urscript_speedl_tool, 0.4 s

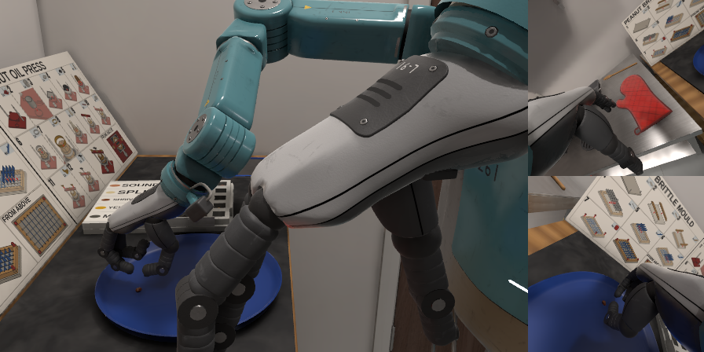R -169 356 561, -5 100 1, -98 -5 17, 4, tips 17 33 106, 18 60 108, 6 43 74. L 32 155 188, 0 100 0, 98 0 21, 96, tips 15 12 123, 21 -106 124, 4 -106 125. Base. Camera 391, 0 35 94, 100 0 0

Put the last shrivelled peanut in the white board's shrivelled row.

speedl(in_tool([0.005, 0.001, 0.014, 0.00, -0.01, 0.11]), a=5) # right
rq_move(246) # right
set_thumb([0.000, 0.000, 0.000]) # right
set_index([0.000, 0.000, 0.000]) # right
set_middle([0.000, 0.000, 0.000]) # right
speedl(in_tool([0.000, 0.000, 0.000, 0.00, 0.00, 0.00]), a=5) # left
rq_move(0) # left
set_thumb([0.000, 0.000, 0.000]) # left
set_index([0.000, 0.000, 0.000]) # left
set_middle([0.000, 0.000, 0.000]) # left
set_base([0.000, 0.000, 0.000])
